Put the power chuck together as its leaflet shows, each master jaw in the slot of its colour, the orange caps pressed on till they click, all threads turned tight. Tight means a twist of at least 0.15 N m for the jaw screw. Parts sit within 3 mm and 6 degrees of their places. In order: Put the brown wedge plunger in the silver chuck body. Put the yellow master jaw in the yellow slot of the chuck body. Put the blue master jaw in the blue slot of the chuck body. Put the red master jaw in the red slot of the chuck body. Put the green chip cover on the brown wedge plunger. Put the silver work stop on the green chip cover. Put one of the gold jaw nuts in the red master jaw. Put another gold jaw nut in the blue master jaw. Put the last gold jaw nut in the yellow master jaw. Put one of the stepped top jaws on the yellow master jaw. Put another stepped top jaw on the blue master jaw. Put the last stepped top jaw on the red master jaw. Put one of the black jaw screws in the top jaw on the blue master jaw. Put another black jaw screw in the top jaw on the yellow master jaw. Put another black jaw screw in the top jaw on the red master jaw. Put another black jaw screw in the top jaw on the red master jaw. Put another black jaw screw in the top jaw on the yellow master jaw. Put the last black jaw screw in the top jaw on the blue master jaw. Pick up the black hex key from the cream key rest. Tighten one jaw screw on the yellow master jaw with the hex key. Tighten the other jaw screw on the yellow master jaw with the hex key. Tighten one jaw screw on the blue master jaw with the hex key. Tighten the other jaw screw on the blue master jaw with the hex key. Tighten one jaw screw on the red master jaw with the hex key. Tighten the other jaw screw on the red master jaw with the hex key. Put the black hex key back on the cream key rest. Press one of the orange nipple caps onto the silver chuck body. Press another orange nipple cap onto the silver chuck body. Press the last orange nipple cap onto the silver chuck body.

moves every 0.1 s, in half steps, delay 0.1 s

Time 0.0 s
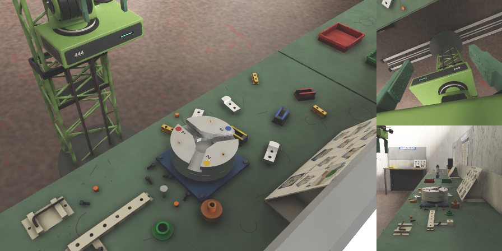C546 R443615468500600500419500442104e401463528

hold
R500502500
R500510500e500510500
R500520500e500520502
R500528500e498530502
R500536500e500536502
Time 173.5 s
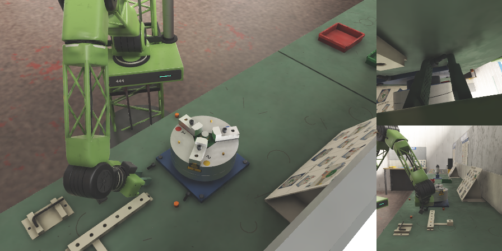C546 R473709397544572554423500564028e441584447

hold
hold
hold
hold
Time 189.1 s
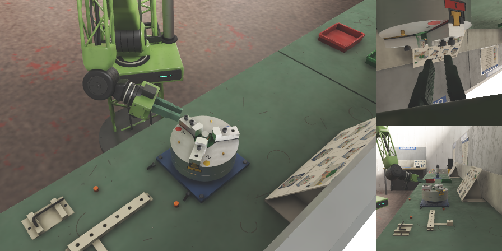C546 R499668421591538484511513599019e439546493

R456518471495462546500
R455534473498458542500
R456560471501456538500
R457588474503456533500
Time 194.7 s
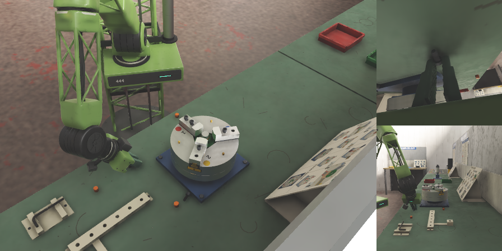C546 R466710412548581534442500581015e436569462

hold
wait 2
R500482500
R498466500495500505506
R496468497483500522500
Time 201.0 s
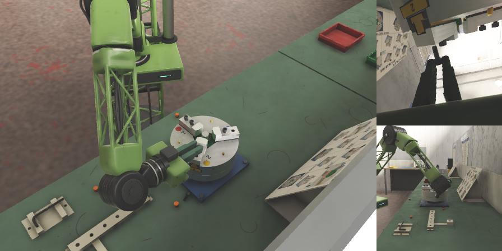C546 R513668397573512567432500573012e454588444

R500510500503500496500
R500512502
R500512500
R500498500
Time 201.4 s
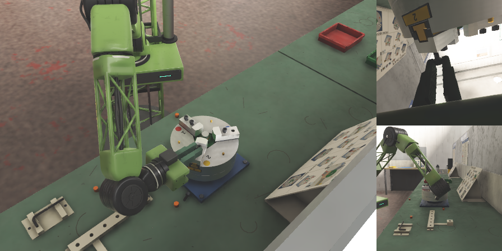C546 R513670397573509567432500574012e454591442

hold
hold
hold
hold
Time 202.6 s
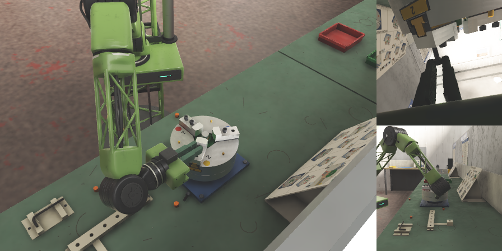C546 R513668397573509567432500574012e454590443

R502510500
R500512500
R500500500
hold
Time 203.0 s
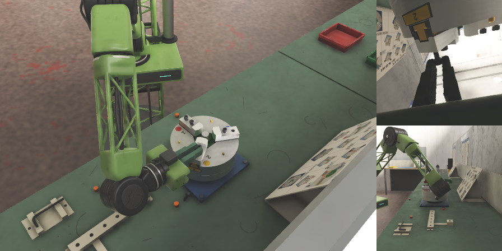C546 R513670397573509567432500574012e454591442

hold
hold
hold
hold
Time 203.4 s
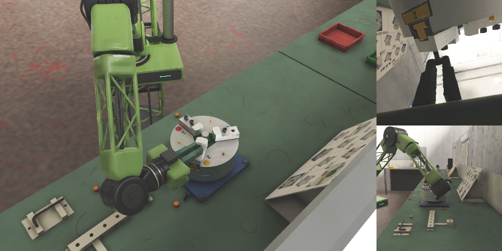C546 R513669397573509568432500574012e454590443

hold
R500496500
R500490500
hold
hold
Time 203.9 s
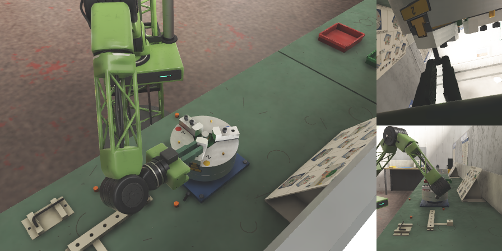C546 R513668397573509568432500574012e454590443

hold
hold
hold
R500504500502502500500
R500510502
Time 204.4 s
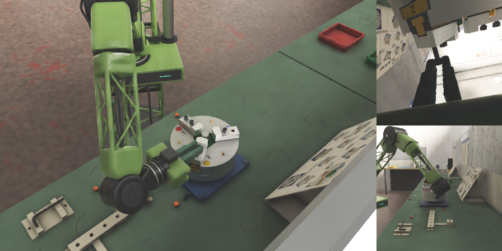C546 R513668397573509567432500574012e454590443

R500512502500500500500
R500510500
R500500500
hold
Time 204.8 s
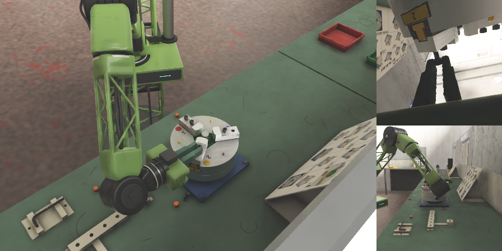C546 R513670397574509567433500574012e454590443

hold
hold
hold
hold
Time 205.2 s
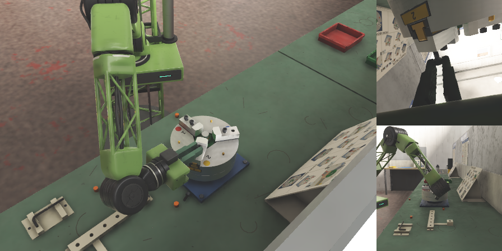C546 R513669397574509567433500574012e454590443

R502494500
R500490500
hold
hold
hold
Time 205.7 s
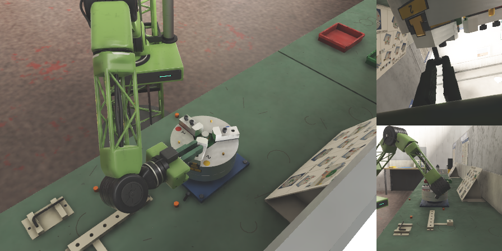C546 R513668397574509567433500574012e454589443

hold
hold
R502502500495500505500
R502506500488500510500
R502508502491500509500
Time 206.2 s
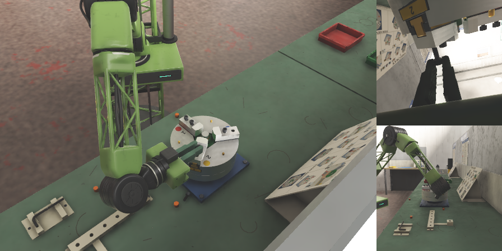C546 R513668397573511567433500574012e454589444

R500510500495500505500
R500512498
R500510500
R500510500
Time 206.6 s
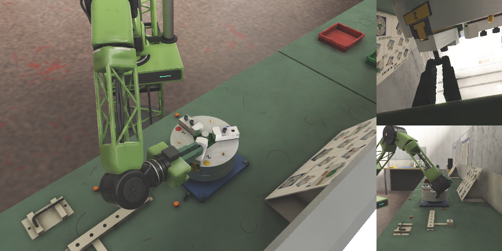C546 R513670397573517567432500574012e455588445

R500510500
R500510500
R500510500
hold
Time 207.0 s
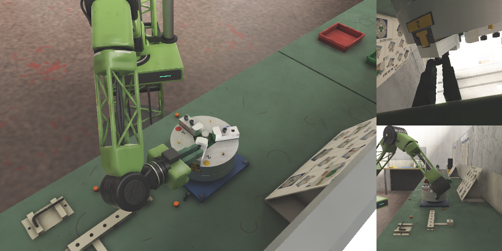C546 R513673397573517566432500574012e455589444

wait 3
R502500502500500500510
R502500502500500500504
hold
hold
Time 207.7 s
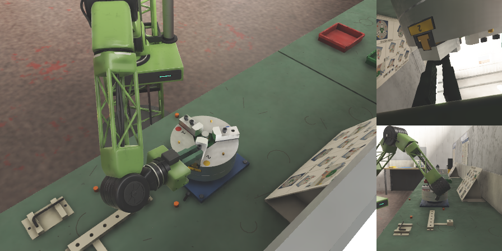C546 R513673397573517566433500574012e455589444

hold
hold
hold
hold
R499480496
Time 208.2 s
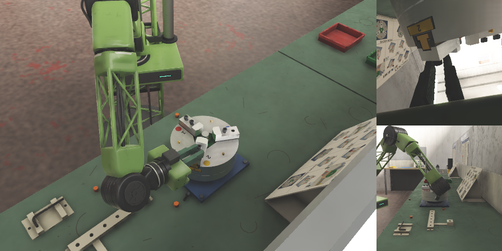C546 R513673397573517566433500574016e455589444

R493466489497500504507
R477472464484498516500
R460500440474496527508
R462552442476496527500
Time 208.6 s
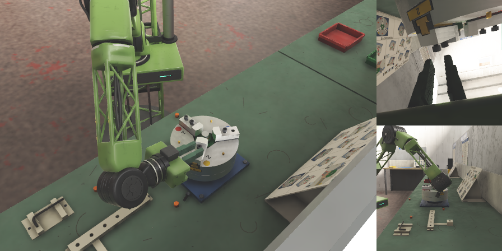C546 R511669394571524566432500573023e454587445

R473602460483496520500
R486626474488496512500
R488622482491498509500
R492596487
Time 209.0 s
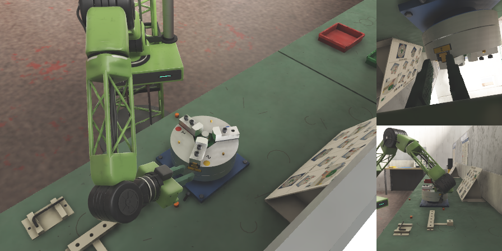C546 R505686384564543564430500571024e453594439

R495566491495500503500
R499532496
R500508500
R500500500500500502500
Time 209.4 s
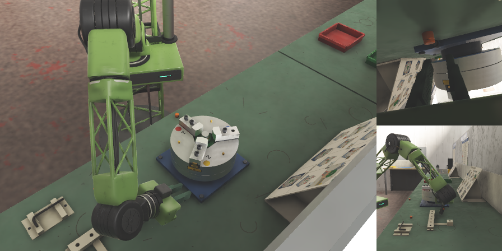C546 R504701382563546562429501571024e453602434

R500500500
hold
R500502502
R505516507
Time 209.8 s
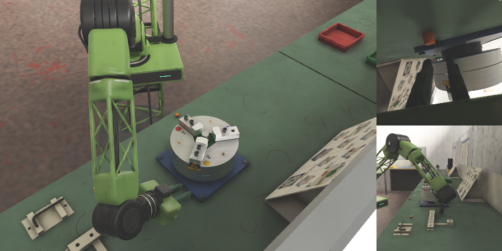C546 R504701382563547562429500571024e453602434

R512528512
R514528514
R512520514
R509516509
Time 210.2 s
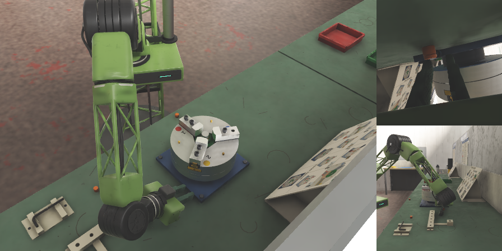C546 R506706385563547562429500571024e455603434

R506516503500502500491
R502510502
R502504502
hold
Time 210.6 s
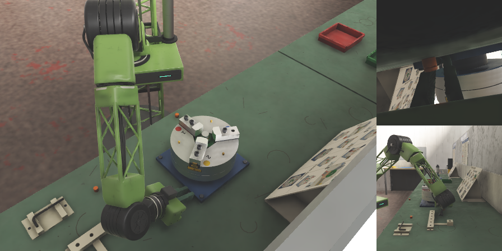C546 R507709386563547562430500571015e455604433

R502502502500500500493
hold
hold
hold
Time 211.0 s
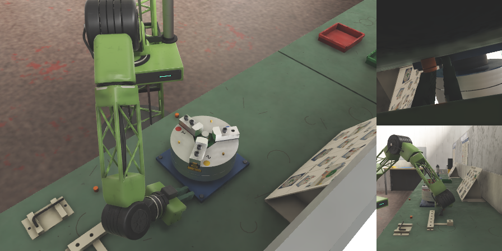C546 R507709386563547562430500571013e456603433

hold
R500500500500500500504
R500498498
R493486493
R486472486
R482464483
R484468484
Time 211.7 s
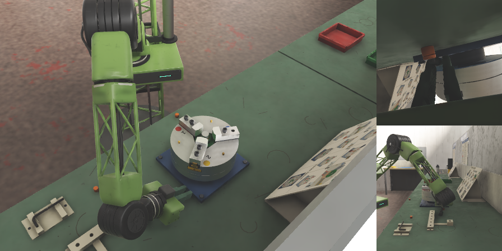C546 R505705384563547562430500571014e455603434

R489480490
hold
hold
hold
R492502485
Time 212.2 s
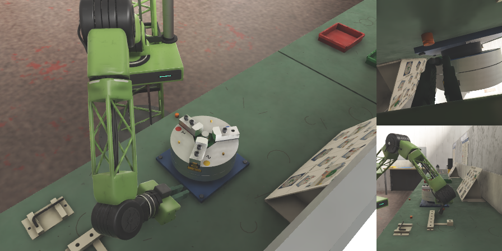C546 R504701382563547562430500571014e453601434

R482506467
R471512447
R466514441
R473520452
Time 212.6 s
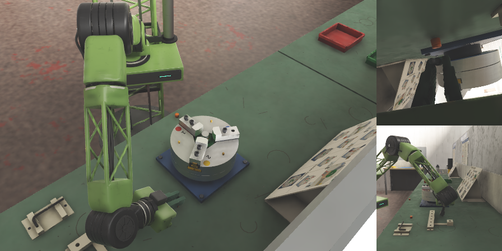C546 R500702376563547562430500571014e451607431

R484526471
R495524489
R498520498
hold
